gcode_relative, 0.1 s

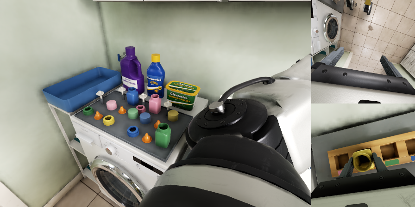R -110 -767 88, -6 -48 -88, -100 7 3, 53. L 377 140 451, 0 0 -100, 0 100 0, 110. Base. Head -63 34. Camera 79 -78 514, 37 -74 -56, -89 -45 0

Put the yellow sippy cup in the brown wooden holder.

T1 G91 G1 X6.5 Y2.5 Z0.0 A0.0 B0.0 C0.0 S39.2
